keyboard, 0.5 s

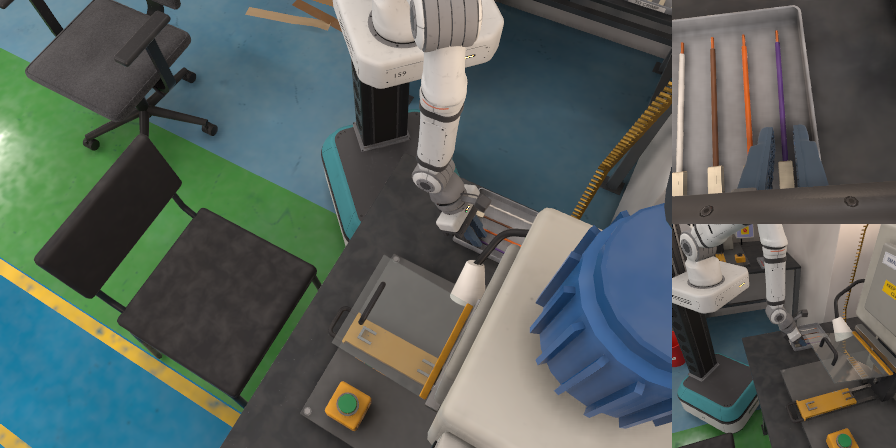R 224 1198 540, 48 82 -29, -53 1 -85, 16. Camera 1219, -7 90 44, 100 8 0

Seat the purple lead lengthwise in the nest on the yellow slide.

> r1 x16
